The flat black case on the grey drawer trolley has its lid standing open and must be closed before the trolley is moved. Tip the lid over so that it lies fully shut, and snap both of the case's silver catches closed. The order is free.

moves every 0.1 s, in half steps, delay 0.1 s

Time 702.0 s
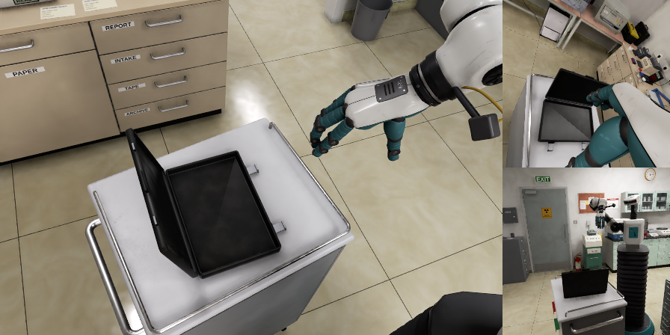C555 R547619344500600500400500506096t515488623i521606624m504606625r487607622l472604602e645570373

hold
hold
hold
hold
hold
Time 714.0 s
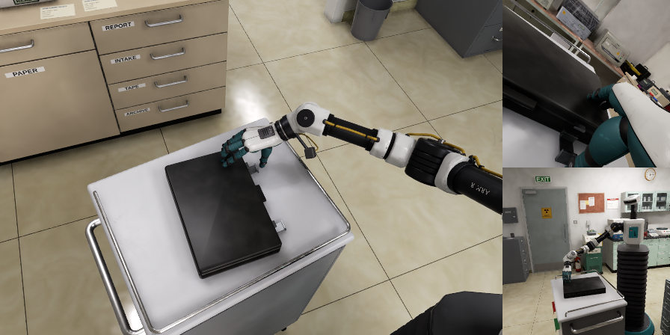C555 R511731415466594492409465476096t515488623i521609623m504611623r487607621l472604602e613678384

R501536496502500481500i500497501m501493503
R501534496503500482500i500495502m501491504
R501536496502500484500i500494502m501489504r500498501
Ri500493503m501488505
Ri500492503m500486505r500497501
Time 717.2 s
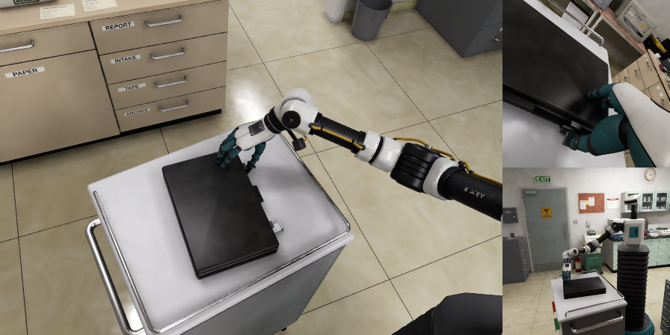C555 R511727415491600499403491477076t517524628i522611622m505620622r488608621l472604602e604679380

Rt500480497i500499500r500499500
Rt499483496m500499501r500498501
R506530495499500482500t499489498
hold
Rt499498500
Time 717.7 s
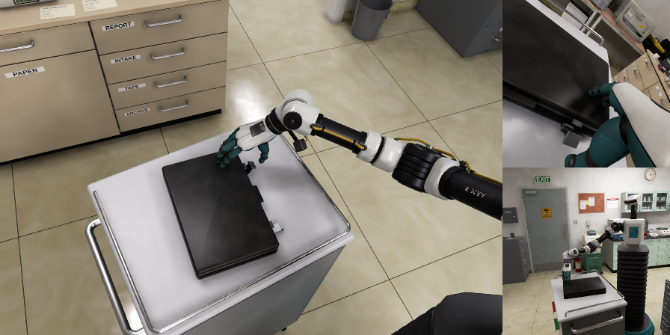C555 R512728415490600499403490477096t515498624i522615620m505623620r488612620l472604602e605679380

hold
Rt500501500
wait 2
R505534494500500487500
R506538495498500493500
R506540495496500495500
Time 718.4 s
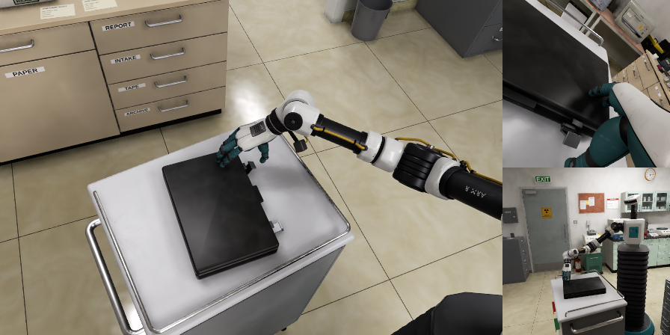C555 R512728415487599498404487477096t515498624i522615620m505623620r488612620l472604602e607679381

R506542495496500495500i500496502m500497502
R506540495496500495500
R506538495496498492500
hold
R504532495
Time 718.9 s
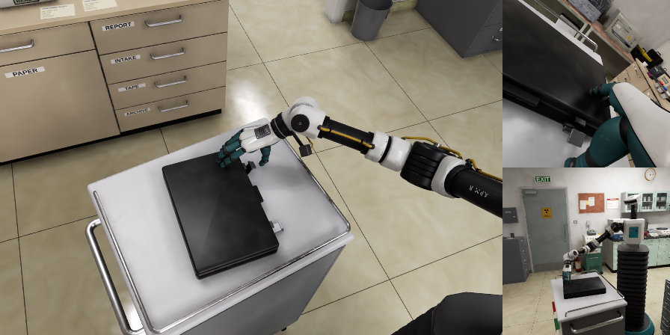C555 R512730415478598496405478477096t515498624i522617619m505624620r488614619l472604602e611679382

hold
hold
Rt501509501
Rt502520502
Rt503532501
Rt503532499
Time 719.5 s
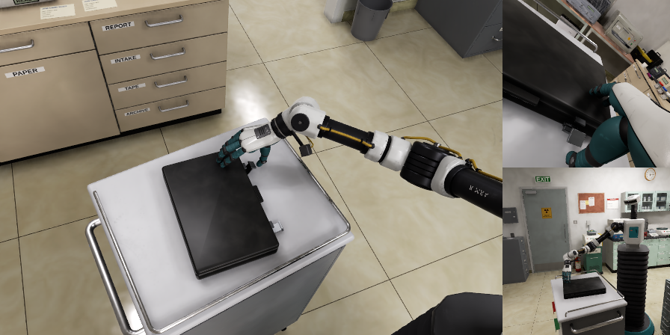C555 R512730415478598496405478477090t517515626i522617619m505624620r488614619l472604602e610679382

Rt504531496
Rt504531493
Rt504530490
Rt504529488
Rt505529487
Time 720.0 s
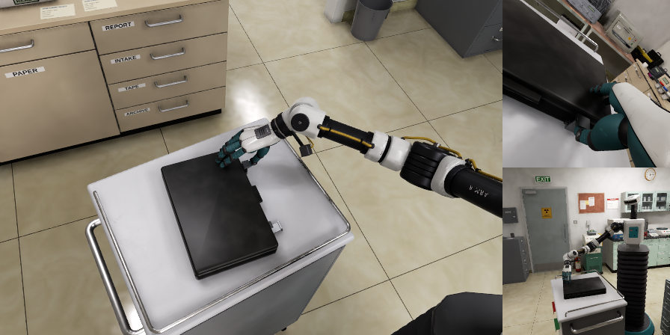C555 R512731415479598496405478477065t520544623i522622617m505628618r488619617l472604602e610679382

Rt505527487
hold
Rt504522488
hold
R505518494500502487500t501507497i500494504m500494503r500493503
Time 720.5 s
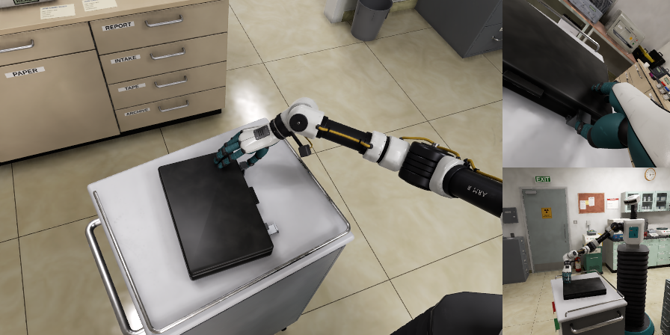C555 R512731415479598496405479476064t522549622i523624615m505631616r488622616l472604602e610680382

R504514495500502490500t500499500i500499500m500499500r500499500
R504504495499500494500t500497500i500501499r500499500
R505490496499500502500t500495501i500502499m500499501r500499501
R508480499497500510500t499481502i500495504m500491505r500494504
R513472500497500520500t497458503i499489507m499483508r500488506
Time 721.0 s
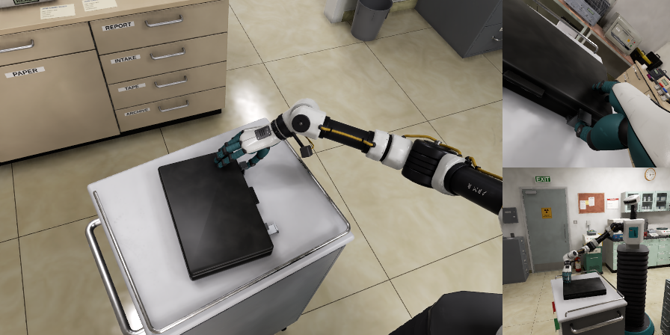C555 R512730415474597495406474477071t521542623i523626614m505630617r488621616l472604602e615678384

R521472498497500520500t496448501i499485509m499481507r500488505
R530474497499500512500t496459499i499487507m499485505r499491503
R530478487t497478496i499491504m500491502r499495501
R526480469498502499500t498492498i499494502m500495501
R522482444499502494500r500498501
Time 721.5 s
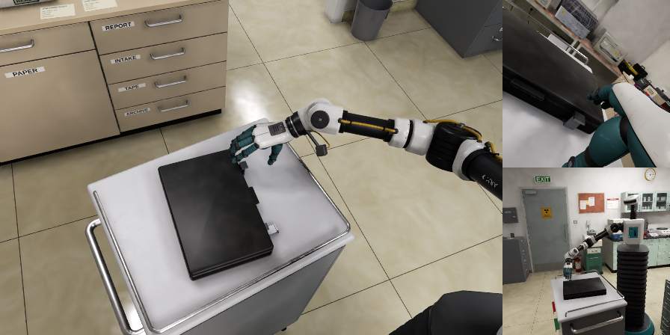C555 R518725413465593494409465478096t516489623i521606624m504608625r487608621l472604602e628669391

R520482423500504493500t499498500m500498500
R518482409499504492500
R517484403499502492500
R516490405499502492500
R517500410499502494500
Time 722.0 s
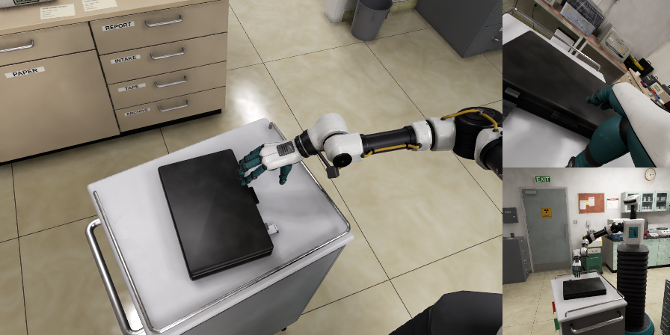C555 R523722391472596494406471480096t515488623i520602625m504607625r487607622l472604602e637664394

R517506413499500494500
R517508418500500493500
R515504426
R512502444502500497500
R507502463
